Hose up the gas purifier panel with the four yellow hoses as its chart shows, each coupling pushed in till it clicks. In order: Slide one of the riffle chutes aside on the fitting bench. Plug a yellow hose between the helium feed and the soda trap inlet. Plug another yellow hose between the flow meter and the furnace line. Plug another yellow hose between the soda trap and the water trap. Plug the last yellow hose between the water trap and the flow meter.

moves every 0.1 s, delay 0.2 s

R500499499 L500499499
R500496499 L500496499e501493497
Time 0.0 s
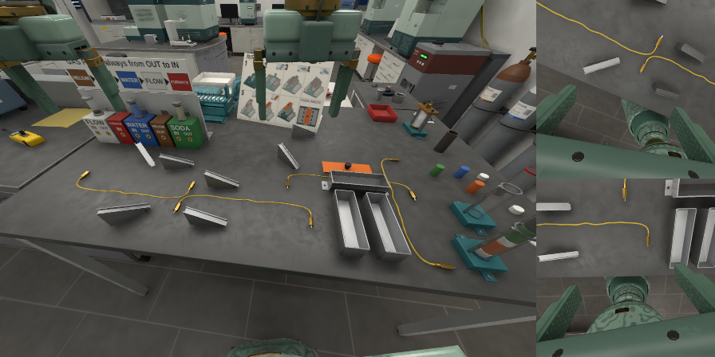C546 R512535323499600500600501508110e577494296 L413538333500600500600500507110e385507272

R500489498e500488496 L500489498e504479493
R501481498e499480494 L501481498e506470492
R501478498501500500500e498478494 L501478498e506470493
R500483499e498481495 L500482500e505475496
R500491501e498488497 L499490501e504485498
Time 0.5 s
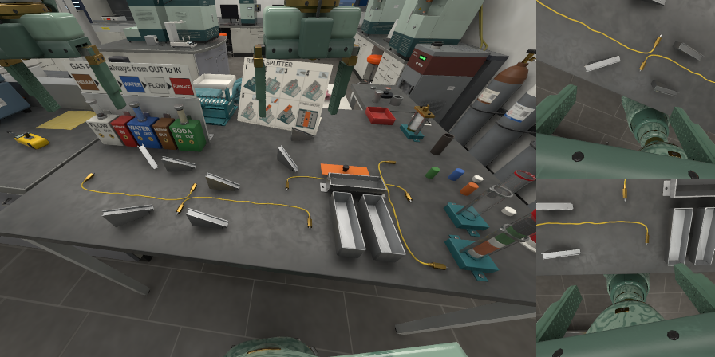C546 R512534325499600500600501508110e577494296 L413537335500600500600500507110e386504272

R500498502499500500500 L500498502e502494499
hold
R500499500
hold
hold
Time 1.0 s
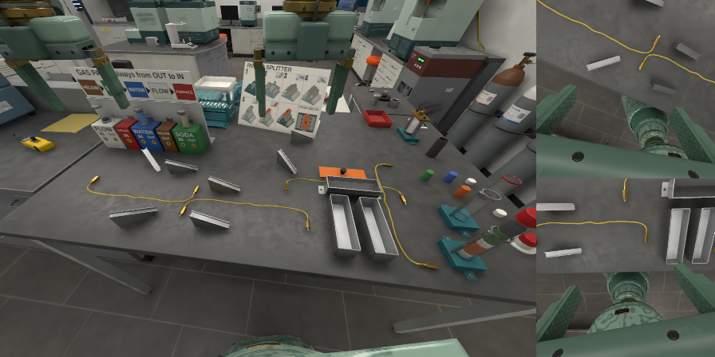C546 R511535327499600499600501508110e576493296 L413538337500600500600500507110e388501272

L500499499 B500501500
B502506499
B504514497
B506522495
B508529493
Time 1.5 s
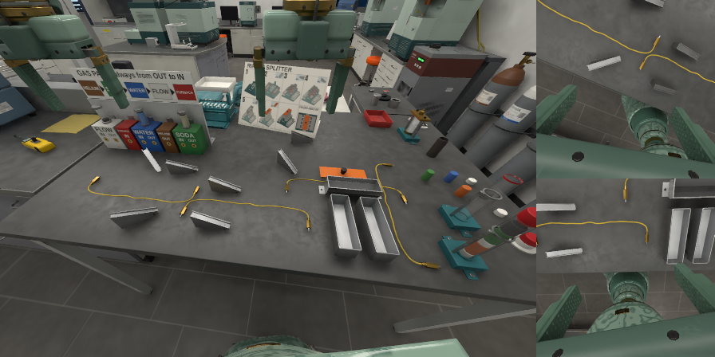C546 R511535327499600500600501508110e576493297 L413538337500600500600500507110e388501272

B510536492
B511542490
B513547489
B515552488
B516557487
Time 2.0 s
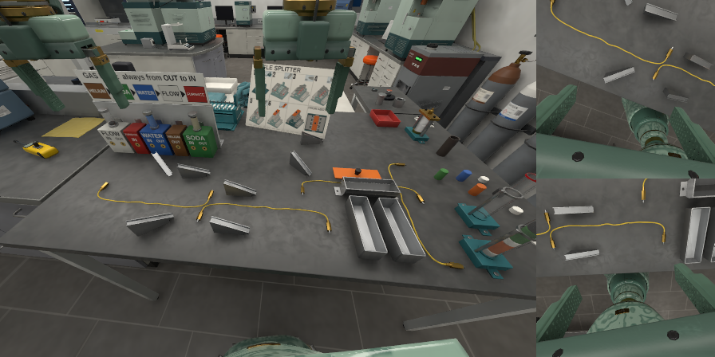C546 R511535327499600500600501508110e578493296 L413538337500600500600500507110e390501271

B517561486
B518563485
B519565485
B519566485
B518567485
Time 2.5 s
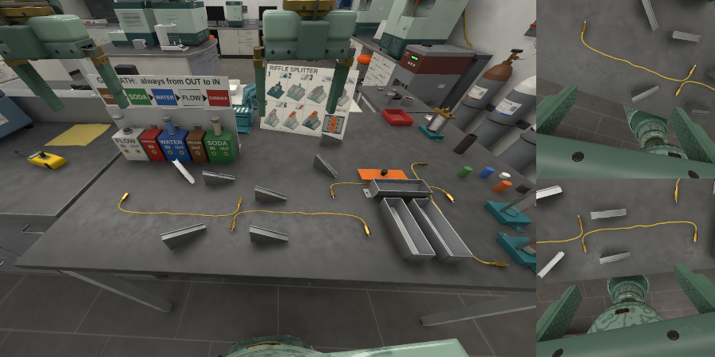C546 R511535327499600500600501508110e579493296 L413538337500600500600500507110e392501271

B518566485
B518564485
B518561486
B517558487
B515554488
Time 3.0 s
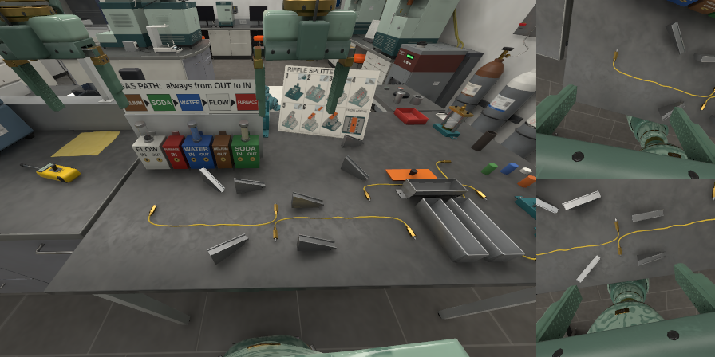C546 R511535327499600500600501508110e579493296 L413538337501600500600499507110e392501271

B513549489
B512543490
B510537491
B509530493
B507523495
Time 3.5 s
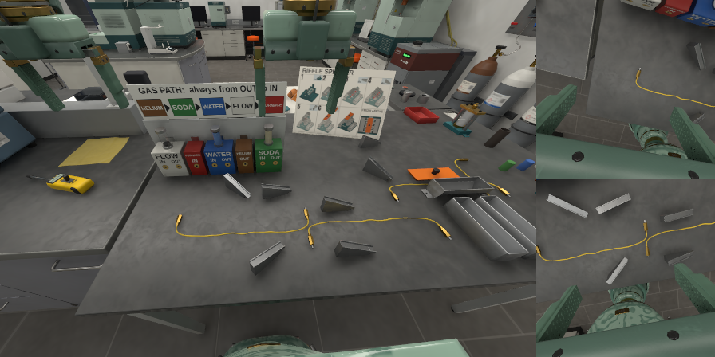C546 R511535327500600500600500508110e578493297 L413538337501600500600499507110e391501271

B504516496
B502509498
hold
hold
hold
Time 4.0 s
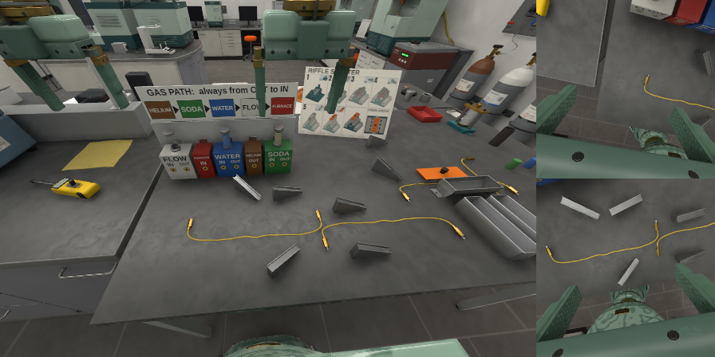C546 R511535327500600499600501508110e576493297 L413538337501600500600499507110e389501272

hold
hold
hold
hold
R498506502501497500496 L503506498501500500496
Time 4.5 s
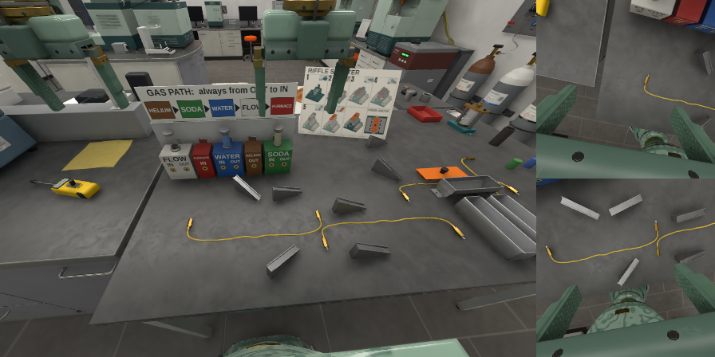C546 R511535327499600500600501508110e576493297 L413538337500600500600500507110e388501272

R494515505503494500487 L506515495503500500484
R489527509505490501500 L510528492505500500500
R485536512506486501489 L514538490507500501486
R482542515507484502500 L516543489508500501500
R481545516507483503489 L518546488509500500487
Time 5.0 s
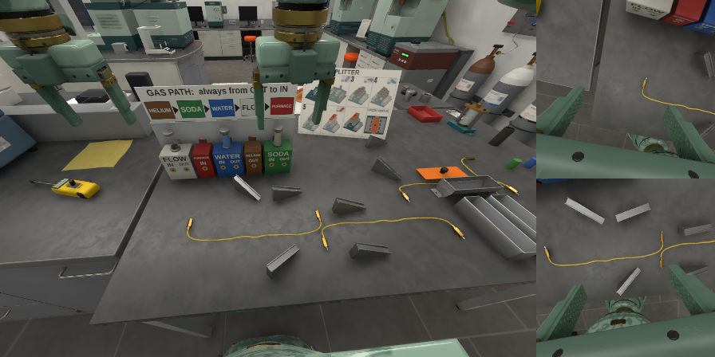C546 R508544330498600505598501519086e575496299 L417547334500600506600500508081e384505270

R481546516507482503500 L518547487509500500500
R481546516508482503489 L518547487509500500486
R480546515508483504500 L518547487508500500500
R480546515507483505489 L519547487508500500486
R480546516507482505500 L518547488509500501500
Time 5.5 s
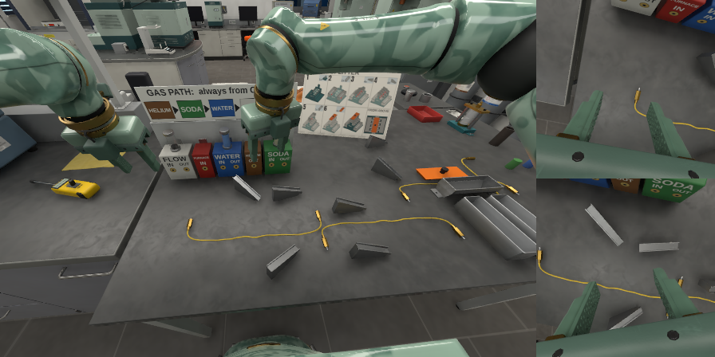C546 R497569339490598516587500550064e572510307 L426573328498597522600500508053e376517267

R480546516507482505490 L518547488509500501488
R481544514506483505500 L518545488509500500500
R483540513505485505497 L516540489508500500496
R487530509504489505500 L512529491506501500500
R492518506503493503500 L508518494504501500500
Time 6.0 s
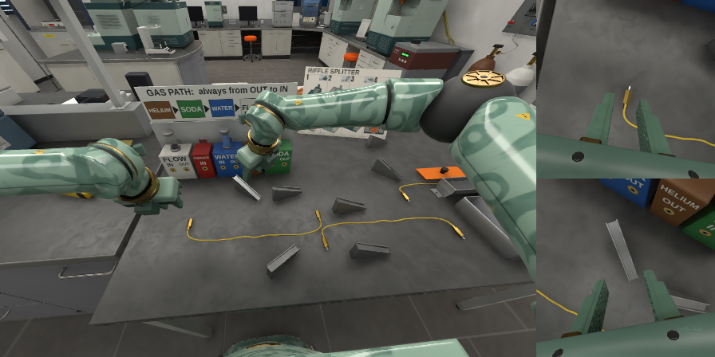C546 R486594347475595521566500575040e568528313 L436599321497593537600500508023e375529270

R497508503 L504508497502500500500
R499502501500499501500 L501502499
R500500500
hold
hold
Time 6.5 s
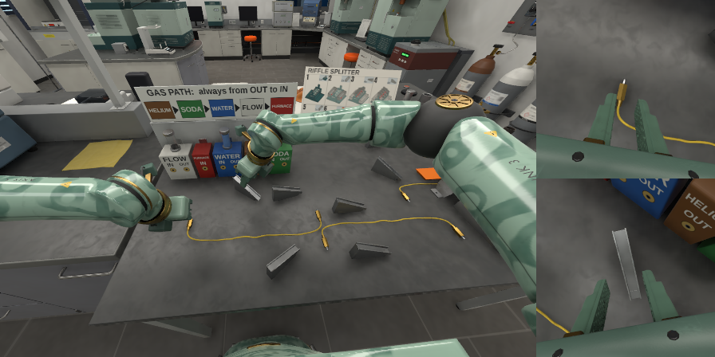C546 R483602350469593522558500581040e566536314 L439607319497591542600500508023e377535274

hold
R500499499
R500498499
L500499499
hold
L500499500
hold
R499502501
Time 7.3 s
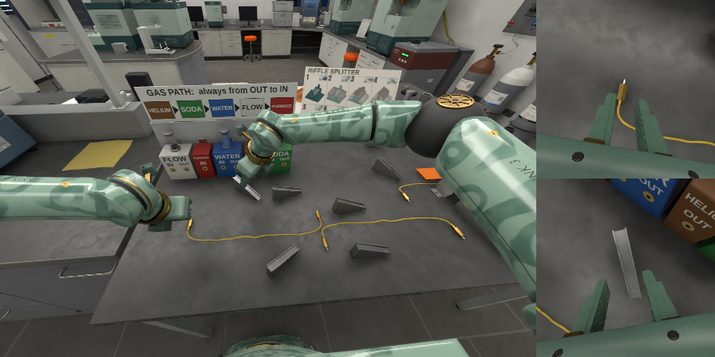C546 R483601350469593522559500581040e566536314 L439606319497591542600500508023e377535273

R497507503e495499500
R495513505e490502501
R493518508501500500500e486506501
R492522508e483507501
R492522506e482507501
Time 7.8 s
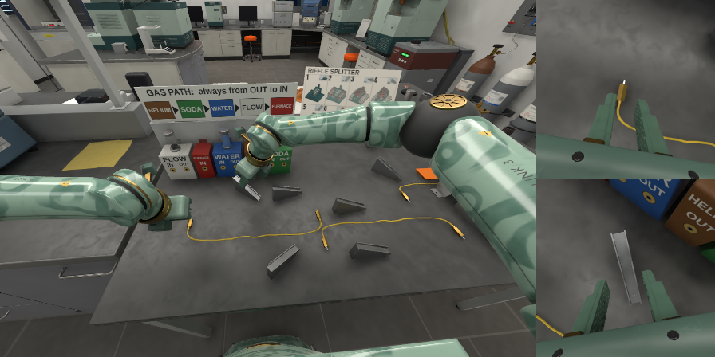C546 R482604351469593522559500581040e564536314 L439606319497591542600500508023e377535273

R493521504e485507500
R494517504e485504500
R496511503e489502500
R499504501
hold
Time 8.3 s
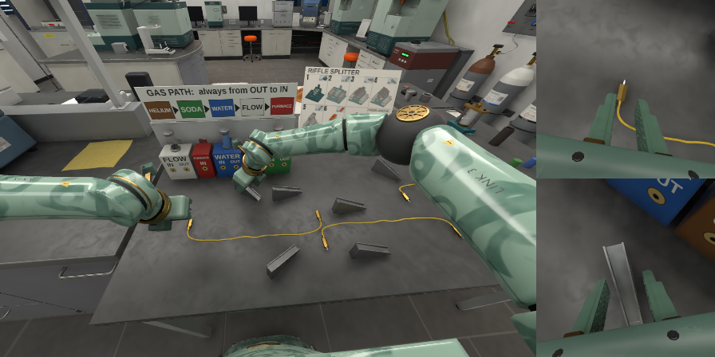C546 R478616355470593522559500581040e555539314 L439606319497591542600500508023e377535273

hold
R500500499500500500481
hold
hold
R500500500
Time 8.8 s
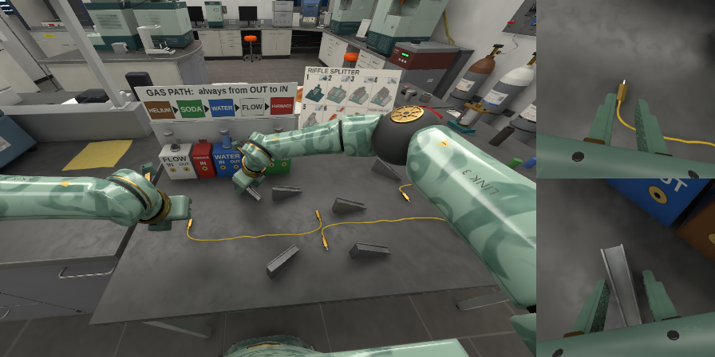C546 R477618355469593522559500581032e554540314 L439606319497591542600500508023e377535273

R500500500500500500494
hold
hold
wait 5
R501498498
R503496496
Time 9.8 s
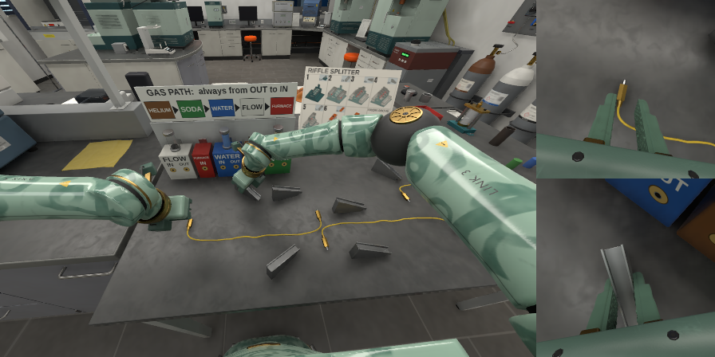C546 R477618355469593522559500581019e554540314 L439606319497591542600500508023e377535273

R507496493
R511497491 L500499499
R512498488
R513499488
R510501490
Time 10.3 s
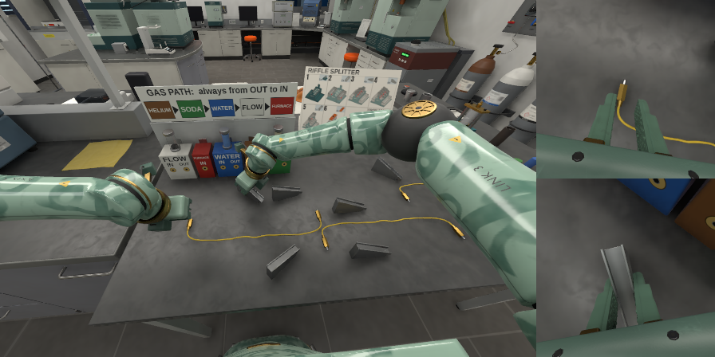C546 R481617352470593522559500581019e558538314 L439606319497591542600500508023e377535273

R506503494500500500507
R503503497
R501502499500500500512
R500500499
R500499499500500500503
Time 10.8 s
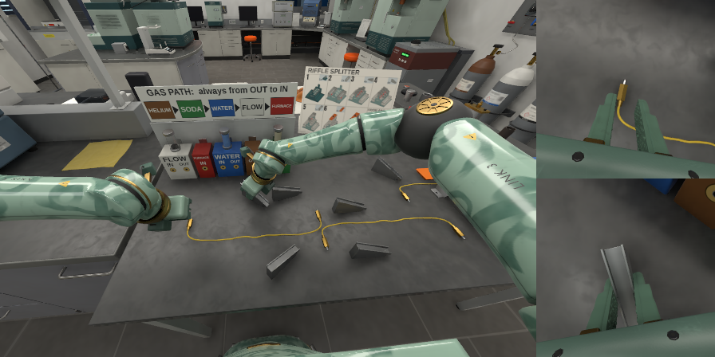C546 R484618349470593523559500581030e563536314 L439606319497591542600500508023e377535273

hold
hold
R502493498
R504484497
R507474495
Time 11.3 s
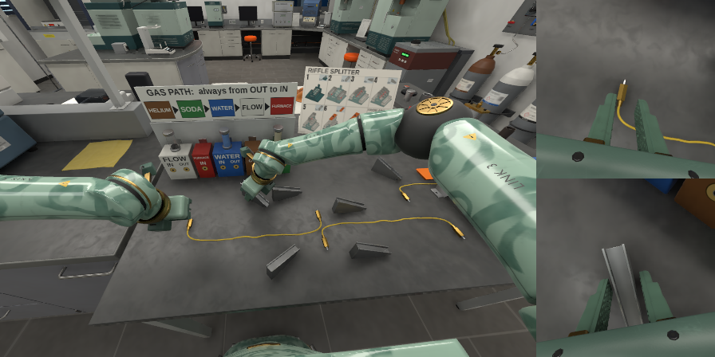C546 R485617348470593522559500581034e563536314 L439606319497591542600500508023e377535273

R510468493500501499500
R517469491500505500500
R524474488500509501495
R536484485500516501500
R546493482500523501497
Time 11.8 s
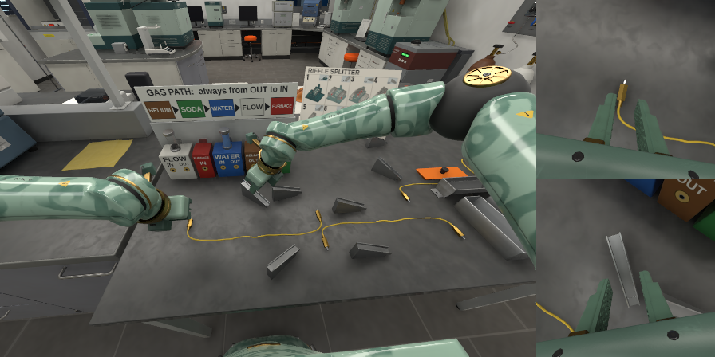C546 R491603345471592524563500578032e570526312 L439606319497591542600500508023e377535273

R551496481501526501500
R552497481501526500500
R550500481501525500500
R547505482501524500500
R543511484501522500500
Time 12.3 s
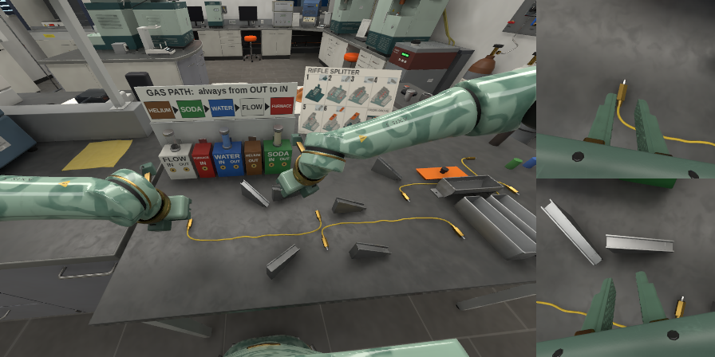C546 R517599335482591536590500544026e589519305 L439606319497591542600500508023e376535273

R539516486501519500497
R531515488501515500500
R521510491500511499500
R511505496500506499500
hold
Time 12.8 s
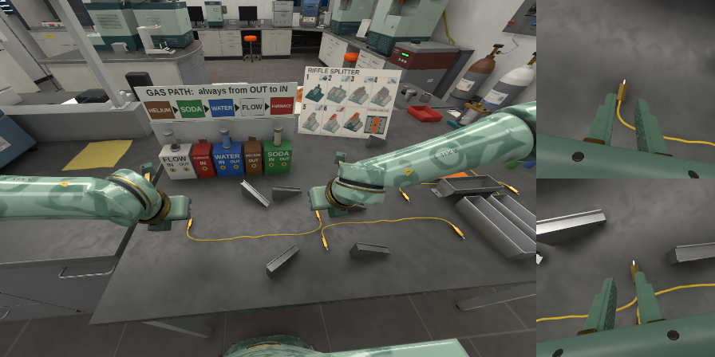C546 R537606327495590542600500510023e603522298 L439606319497591542600500508023e376535273

hold
hold
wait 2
R500502500 L500503501
R500505502 L499507502
R499509504 L498512504
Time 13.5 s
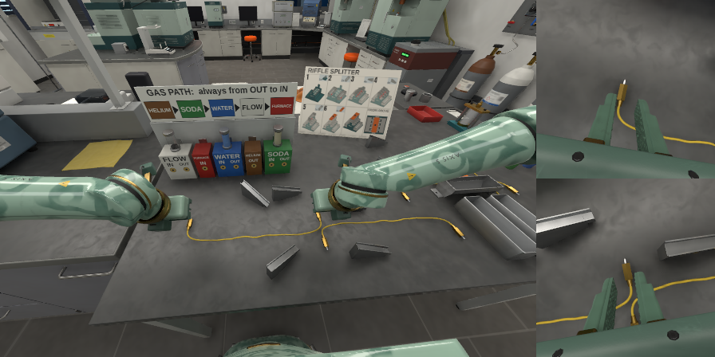C546 R539606327498590543600500507023e604523298 L439606319497591542600500508023e376535273

R499513504 L498515505500501500500
R500515504 L499517504
R500517502 L500518502e502509503
R500518501 L500518502e503507504
R500517501 L500517501
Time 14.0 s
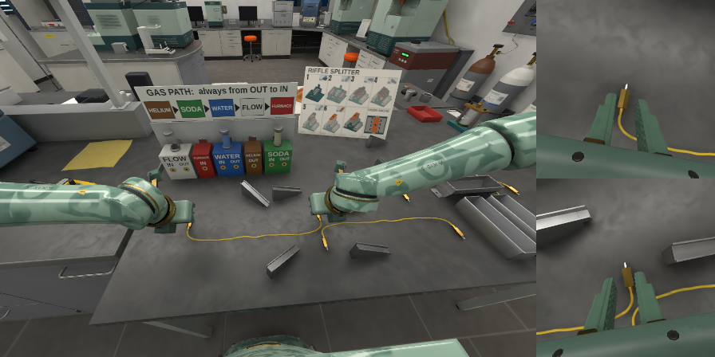C546 R539613329498590543600500507023e602527300 L438614322497591542600500507023e377539274

R500513501 L500513501
R500509500 L500509500
L500504500
hold
hold
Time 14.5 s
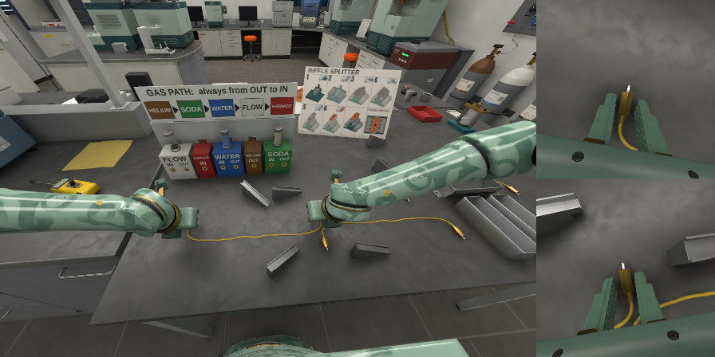C546 R539621330498591542600500506023e601532302 L438622322497591542600500507023e379543276

R500500500500500501477 L500500499500500500477
hold
hold
hold
R500499500 L500498500
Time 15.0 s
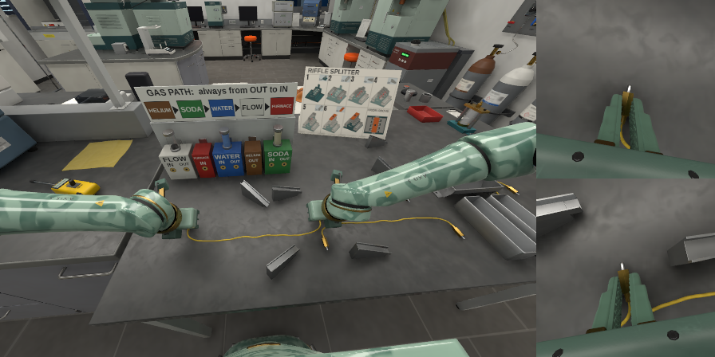C546 R538621330497590543600501507011e601533302 L438622322497591542600500507011e379543276

R500493500 L500493500
R499485500 L501485500
R498472499 L502473499
R497462499 L503461500
R497456500 L503455500
R497453501 L503453501e499471496
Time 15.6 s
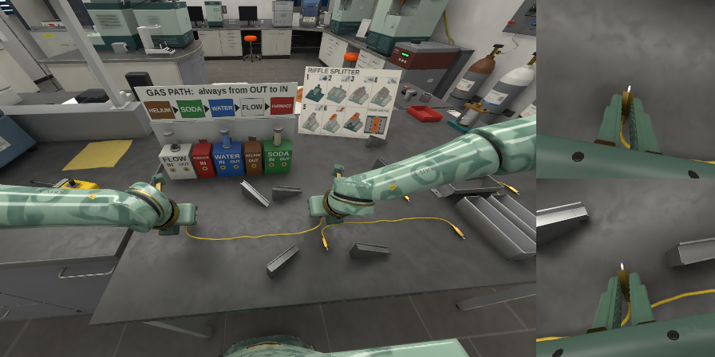C546 R538614330497590543600501507011e602528300 L439615322497591542600500507011e378540275

R496452504 L503452504e502469497
R495452507 L504451506
R495453509500499499500 L504451508500499500500
R495457510 L503455509
R495467509 L502466508
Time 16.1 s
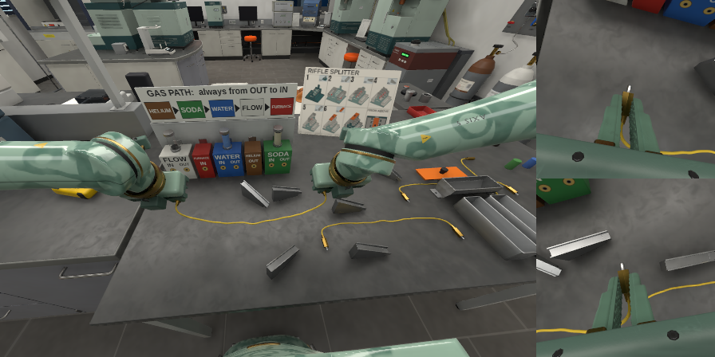C546 R536589332497590542600501507011e604513295 L441590324497591542600500507011e378525273

R497479506 L502478506
R499490503 L501490503
hold
L500499500
hold
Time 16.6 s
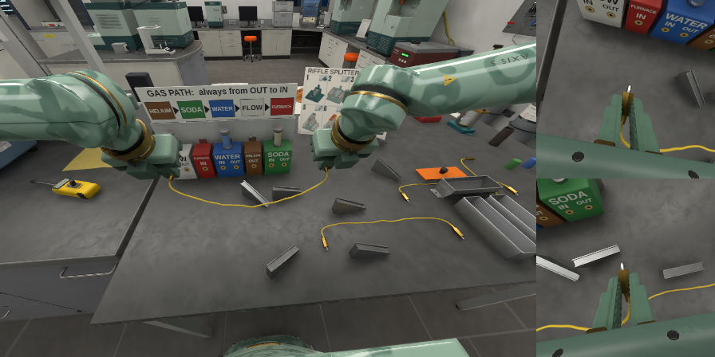C546 R534574335497591542600500508011e603506292 L442574328497591542600500508011e380517273

hold
L500500499
hold
L500501499
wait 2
L500499499
hold
R497501502 L501500501
R493505505 L502502504
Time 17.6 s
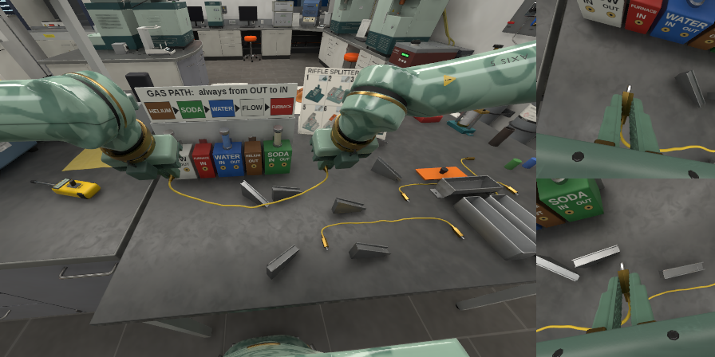C546 R534574335497591542600500508011e603506292 L442574328497591542600500508011e380517272

R485511512 L503506509
R475518519500499500500 L505509514
R469523524 L506512518500499500500
R466525527 L506512520
R464526528 L507513519
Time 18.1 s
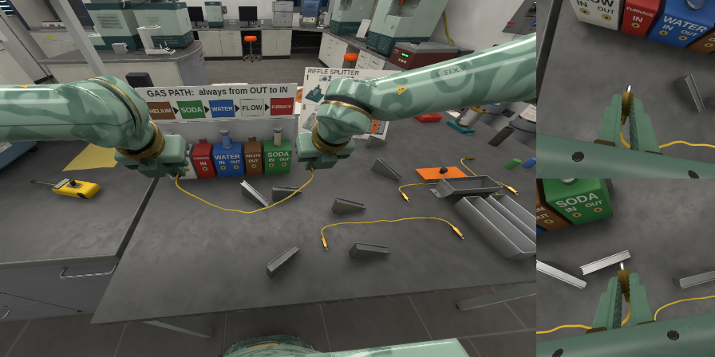C546 R526580342497591542600499508011e595508298 L444577333497591542600500508011e382518276

R464526527500500501500 L508513519
R466526526 L507511518
R471527525 L505509516
R479526522 L504507511
R488524517 L503503506
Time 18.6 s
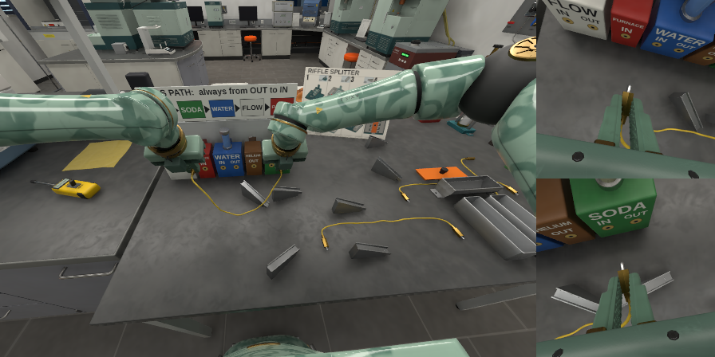C546 R507595357497591541600500508011e574519310 L447584343496591542600500509011e388522283

R495520512 L502501502
R498514508
R500508504
hold
hold
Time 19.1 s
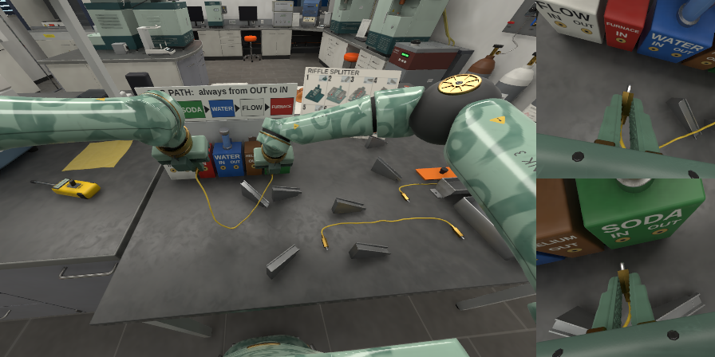C546 R502606365496591541600500508011e564529313 L448586346496591542600500509011e390524286

hold
hold
R500500504
R501502509501501499500
R502505511
R502506510
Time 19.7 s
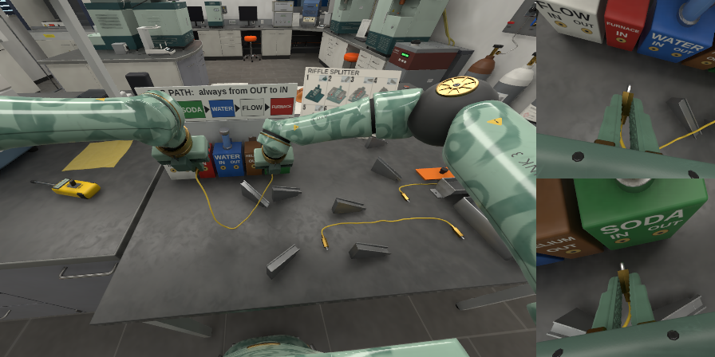C546 R502606366496591541600501508011e564530313 L448586346496591542600500509011e390524286

R501507507
R501506505
R500503504
R500501504
R500500506
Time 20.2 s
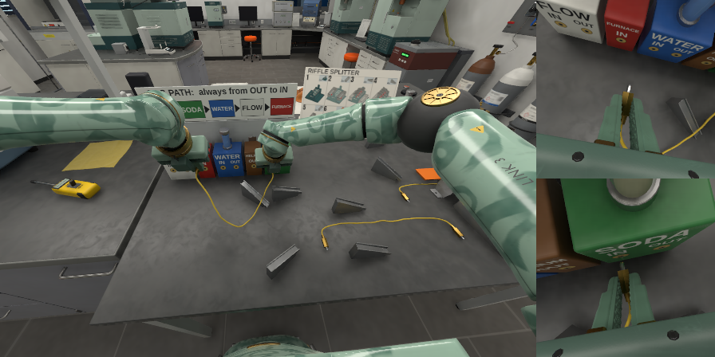C546 R503610371497591542600500507011e562533314 L448586346496591542600500509011e390524286

R499500508
R500500511501500500500
R500500513
R500500516503500500500
R500500518
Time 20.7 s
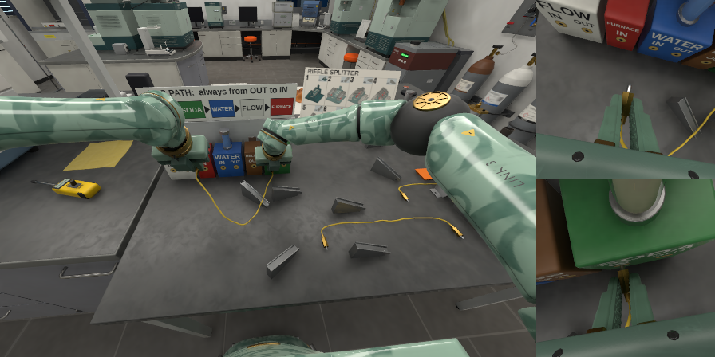C546 R502610374497591541600500507011e560535315 L448586346496591542600500509011e390524286

R500500515
R500500514
hold
hold
R500500512
R500500510503500501500
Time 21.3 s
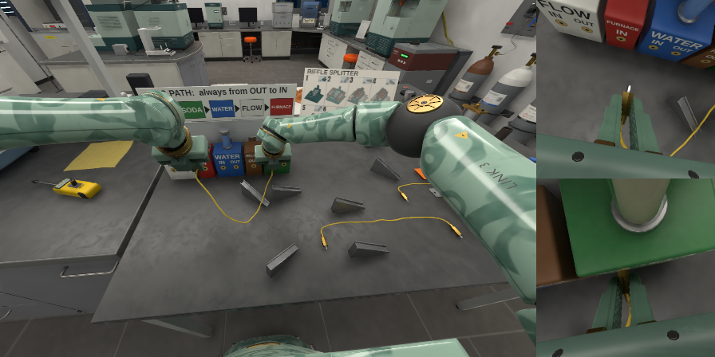C545 R502610376498591541600499507011e558536315 L448586346496590542600500509011e390524287

R500500506502500501500
R500499502501500500500
R500499500500501500500
R500499498
hold
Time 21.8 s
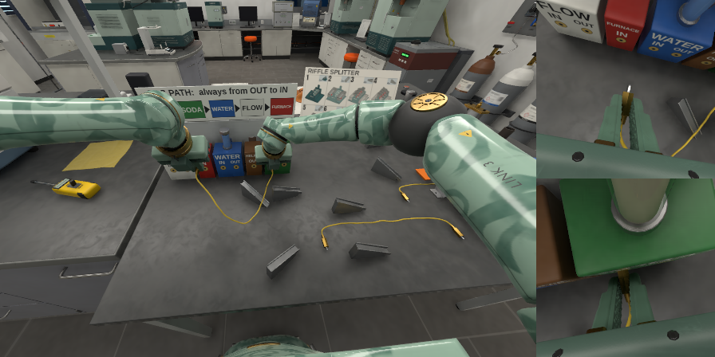C546 R502610375498591541600499507011e559535314 L448586346496591542600500509011e390524286

hold
R500499499500500500508
R500499499500500500510
hold
R500498500
R500494499
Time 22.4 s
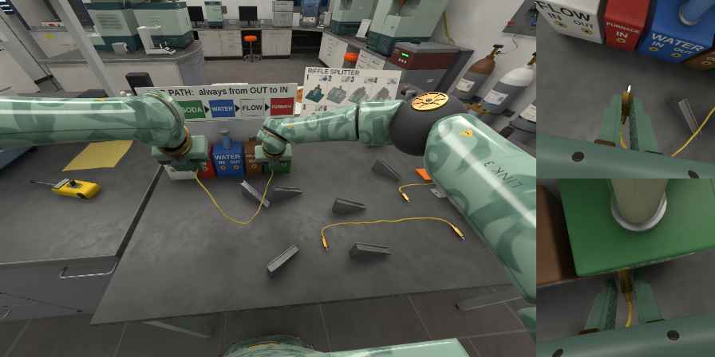C546 R502610374498591541600500507021e560535314 L448586346496591542600500509011e390524286

R501488496
R504481492 L503500500
R509476488500500500503 L507502501
R520475486 L516505505
R531478484 L526507508
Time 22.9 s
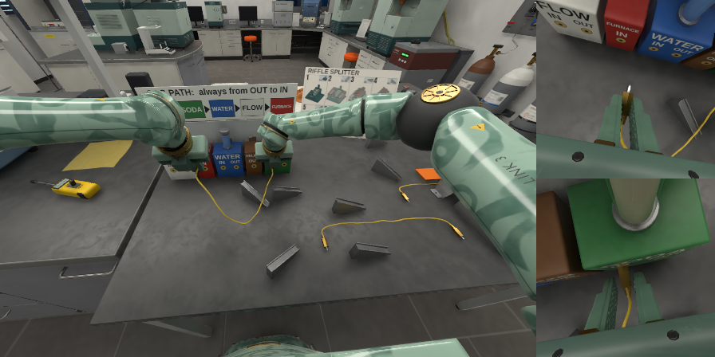C546 R503605373498591541600500507021e562531314 L449586346496591542600500509011e391524286

R540481482 L533509511
R546482481 L537511512
R547482480500499500500 L538512512
R547483480 L538512511
R547483480 L538512512
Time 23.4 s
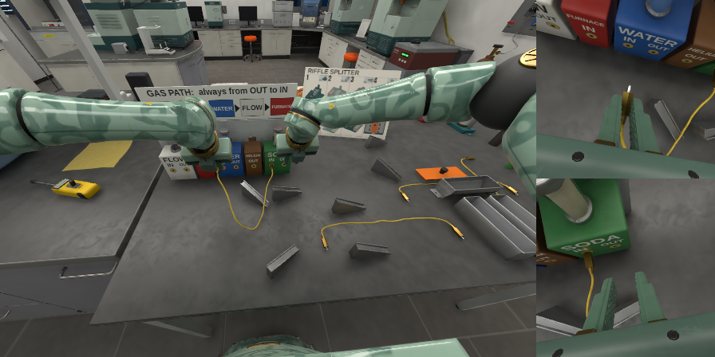C546 R520593364497591542600500507024e582520308 L463591351496591542600501509011e404526295

R546483481 L537512512
R540485483 L532514512501501499500
R533488486 L525517512
R521493491 L515519513
R510496496 L507520512
